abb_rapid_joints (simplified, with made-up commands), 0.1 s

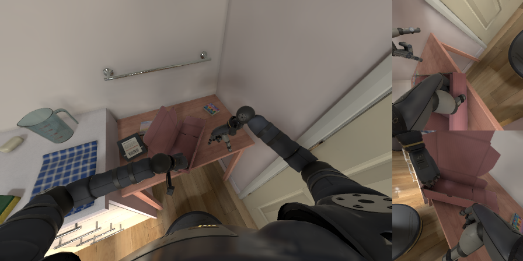R joints 26 41 -33 103 67 -81 -11, 451 -191 108, -32 -1 -95, 62 76 -22, 71, tips 15 -12 123, 15 103 124, 6 43 75, -10 41 66, -21 39 60. L joints 40 31 -80 112 27 -67 -4, 404 40 39, 28 31 -91, -22 94 26, 0, tips 26 -46 121, 16 -62 124, 6 -46 62, -11 -43 56, -22 -42 51. Torso joints 787. Base. Head -10 52. Camera 124 -14 691, 61 -11 -79, -17 -98 0
T_ROB_R: MoveAbsJ [26.1,41.4,-33.1,102.7,66.8,-80.7,-10.6], v10, fine, tool0;
T_ROB_R: g_MoveTo 70.6;
T_ROB_R: Set_thumb [15.3,-12.1,122.9];
T_ROB_R: Set_index [15.0,103.4,124.4];
T_ROB_R: Set_middle [6.5,43.5,74.6];
T_ROB_R: Set_ring [-9.7,40.7,66.2];
T_ROB_R: Set_little [-21.3,38.7,59.8];
T_ROB_L: MoveAbsJ [40.0,31.1,-80.3,112.4,26.7,-66.8,-4.1], v10, fine, tool0;
T_ROB_L: g_MoveTo 0.0;
T_ROB_L: Set_thumb [26.3,-46.4,121.0];
T_ROB_L: Set_index [15.5,-61.7,123.6];
T_ROB_L: Set_middle [6.1,-45.7,62.5];
T_ROB_L: Set_ring [-10.5,-43.2,55.8];
T_ROB_L: Set_little [-22.0,-41.6,51.0];
Set_torso [786.6];
Set_base [0.0,0.0,0.0];
Set_head [-10.1,51.9];

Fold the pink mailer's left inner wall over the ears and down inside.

T_ROB_R: MoveAbsJ [25.3,41.0,-30.7,100.5,69.0,-79.8,-7.0], v100, fine, tool0;
T_ROB_R: g_MoveTo 70.1;
T_ROB_R: Set_thumb [15.4,-12.2,122.9];
T_ROB_R: Set_index [14.8,106.3,123.3];
T_ROB_R: Set_middle [6.5,43.5,74.7];
T_ROB_R: Set_ring [-9.7,40.7,66.3];
T_ROB_R: Set_little [-21.1,38.6,59.8];
T_ROB_L: MoveAbsJ [39.4,35.6,-80.2,114.6,27.5,-64.5,-5.7], v200, fine, tool0;
T_ROB_L: Set_thumb [24.3,-80.9,98.7];
T_ROB_L: Set_index [22.6,-28.1,106.0];
T_ROB_L: Set_middle [6.1,-45.0,63.0];
T_ROB_L: Set_ring [-10.7,-43.5,55.5];
T_ROB_L: Set_little [-21.5,-41.5,51.0];
